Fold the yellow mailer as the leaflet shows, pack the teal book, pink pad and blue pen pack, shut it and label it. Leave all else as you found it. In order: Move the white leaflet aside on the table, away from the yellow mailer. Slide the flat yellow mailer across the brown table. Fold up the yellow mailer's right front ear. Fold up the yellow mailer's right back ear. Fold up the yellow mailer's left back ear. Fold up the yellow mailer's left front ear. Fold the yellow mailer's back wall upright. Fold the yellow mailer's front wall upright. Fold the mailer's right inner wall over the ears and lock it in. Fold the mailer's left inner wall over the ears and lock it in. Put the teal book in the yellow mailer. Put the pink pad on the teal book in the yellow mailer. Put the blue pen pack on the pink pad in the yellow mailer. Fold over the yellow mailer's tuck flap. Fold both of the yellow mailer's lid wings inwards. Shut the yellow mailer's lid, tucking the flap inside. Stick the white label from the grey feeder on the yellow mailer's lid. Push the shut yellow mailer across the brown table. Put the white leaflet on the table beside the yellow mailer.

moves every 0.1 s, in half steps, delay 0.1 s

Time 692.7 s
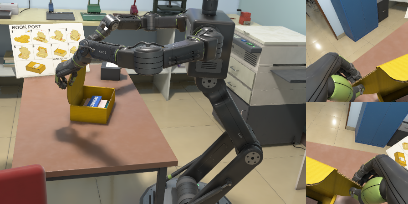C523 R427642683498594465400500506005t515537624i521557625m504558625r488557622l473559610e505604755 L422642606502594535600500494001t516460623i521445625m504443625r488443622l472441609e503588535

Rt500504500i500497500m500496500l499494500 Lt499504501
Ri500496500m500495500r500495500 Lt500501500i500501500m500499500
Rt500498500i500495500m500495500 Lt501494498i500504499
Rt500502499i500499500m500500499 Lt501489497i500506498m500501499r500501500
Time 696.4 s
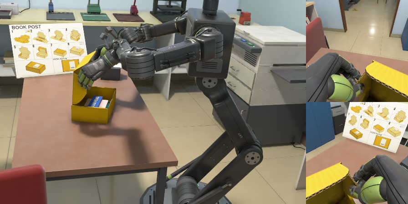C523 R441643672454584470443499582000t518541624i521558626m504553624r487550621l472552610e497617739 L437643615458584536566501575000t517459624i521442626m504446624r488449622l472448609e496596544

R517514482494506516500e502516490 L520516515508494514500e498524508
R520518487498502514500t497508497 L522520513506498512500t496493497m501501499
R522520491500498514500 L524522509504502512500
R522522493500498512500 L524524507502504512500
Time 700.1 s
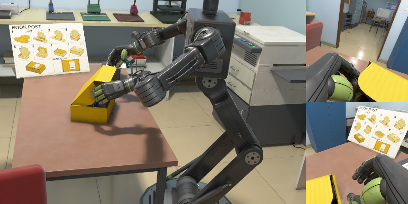C523 R461643681456583466425487565029t515525624i521569625m504569625r487570621l473572610e514624754 L451657616432561541563520575002t516462624i521442626m505446624r488449622l472448609e506618541

R487452480516470484500t500495500i500504500m500504500r500504500l500504500
R485458470516470484500 L504504502
R485466456516470484500t500496500i500504500m500503500r500503500l500504499 Lt496490497
R484480437516470484500
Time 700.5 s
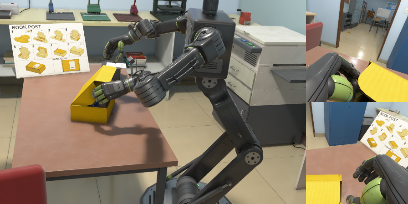C523 R458635676473591469411490545038t515520624i521573625m504573625r487574621l473576610e508614753 L451657616432560542563520575002t516462624i521443626m505446624r488449622l472448609e506618541

R482492419518470485500t500496500i500503500m500504500r500504500l500504500
R483498409518470485500i500502500r500503500e436482420
R483498407516472484500t500497500i500503500m500503500r500503500l500503500e442478418
R483500413514472486500
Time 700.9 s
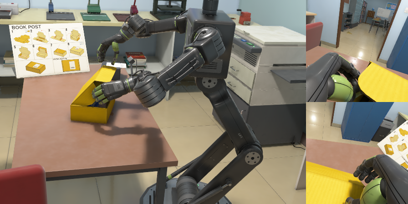C523 R455633659491597477403496523046t514516624i521577625m504578625r487578621l473581609e495610739 L451657616432560542563520575002t516462625i521443626m505446624r488449622l472448609e506618541

R484506420514474488500t501498500i500502500m500502500r500502500
R490518446510482492500m500501500r500501500
R497528472504490496500
R502536492502496502500
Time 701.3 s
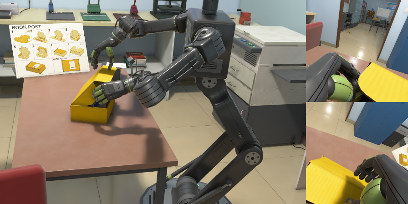C523 R452636644502599486400503507050t515514624i521579625m504579625r487580621l473582609e487608724 L451657616432560542564520575002t516462625i521443626m505446624r488449622l472448609e506618541

R504536500500500510500
R508530502499500522500
R510522502501500528500
R510512500501500520500t499500500
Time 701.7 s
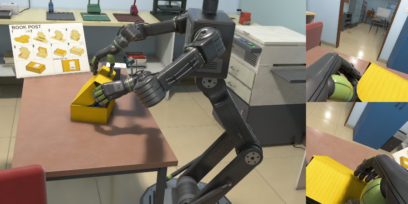C523 R453643644492599487400493506050t516514624i521579625m504579625r487580621l473582609e488612724 L451657616432561542564520575003t516462625i521443626m505446624r488449622l472448609e506618541

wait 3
Lt498494498i500505498
Lt500499500i500501500
Lt500502500i500498500m500498500r500498500l500498500
Lt500504500i500496500m500496500r500496500l500495500
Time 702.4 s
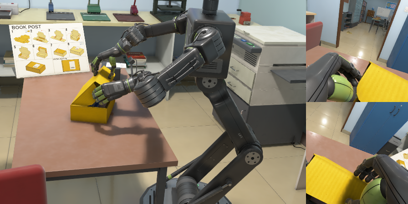C523 R453644643486598487401487506050t515514624i521579625m504580625r487580621l473582609e489614724 L451657616433561542564520574004t516464625i521442626m505446624r488449622l472448609e506618541

Lm500497500r500496500l500496500
hold
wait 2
Lt500503500i500498500m500496501r500492500l500493500
L504494502498500498500t499502500i500499500e504506498
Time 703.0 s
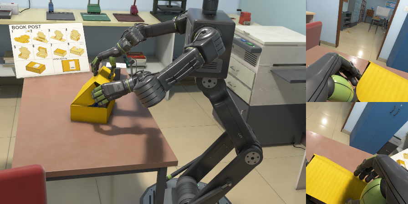C523 R453644643486598487401487506050t515514624i521579625m504580625r487580621l473582609e489614724 L451657616433561542564520574011t516467625i521438626m505443624r488445622l473443609e506618541

L514488502496498490500t499503500i500498500m500495501r500493500l500493500e506510498
Rt499500501m499499500 L528480503493498482500l500496500e504508502
R504502502500500506500 L534470497489500476500t500503499i500498499m499496500r500497500l500496500e502496496
R506508504500502512500 L532464485489506476500t501503499
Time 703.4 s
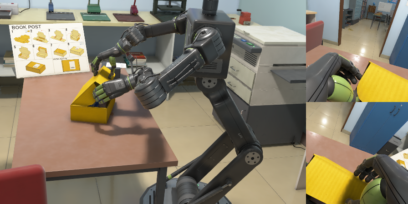C523 R453644643486598487401487506050t515514624i521579625m504580625r487580621l473582609e489614724 L454656616437567539565517574017t514470625i521436626m505438625r488437622l473435609e507620541

R510514504502502516500m501500500e504506504 L521460463489516482500t502504500i500498500m500497501r500497500l500497500
R512516504501502518500 L508460440486526488500t502503500
R510514504501500518500t499500499 L502460440486532492500i500498500m500498500r500498500
R510516504501500518500 L501458458484534496500t500499500
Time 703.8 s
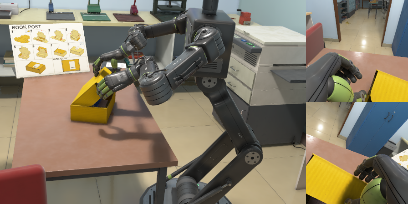C523 R454646644476596488403477507050t515514625i521579625m504579625r487580621l473582609e489615725 L458649608452579538575514565024t515474624i521434625m504434626r488433622l473431609e512610531

R508518504501500518500t499501499 L501458476482532499500t500499500l500499500
R506520504501500518500 L498460488480532499500
R504520504501502518500i500499500r500499500l500499500 L498460490478532499500
R504520504501502518500 L498460488478532499500
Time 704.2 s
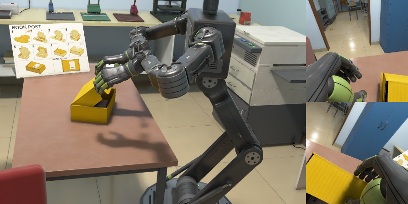C523 R455649644464593489407464506050t516514624i521579625m504579625r487580621l473582609e491618725 L459641601463585538588519543025t516473624i521433625m504433625r488432622l473430609e523599521

R502520504501500518500t499504500i500498500m500499500r500494500l500494500 L500460488478532499500t499501500i500499500m500499500r500499500l500499500
R502520502501500520500t500508500i500497500m500498500e504512498 L500460490478532499500
R502520502501500520500r500498500e504512496 L500460490480532499500m500499500
R502520502501500520500e504514496 L498460490480532497500t500501500
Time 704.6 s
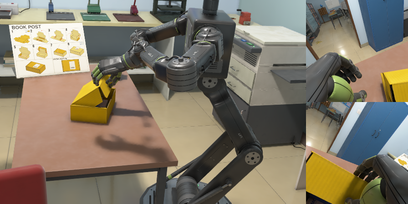C523 R456653644452587490412452506047t516516624i521577625m504578625r487576621l473577609e492621724 L459633598472591532596523517026t515474624i521432625m504432625r488432622l473430609e529592517

R502520504501500520500r500499500 L498460490478532499500
R500522504501500520500 L498462490478532499500
R500516502500500514500t499506499i500496499m500496499l500497500 L500462490478532499500t500501500i500499500m500499500r500499500l500499500
Ri500495499r500499500 L502462490478532499500
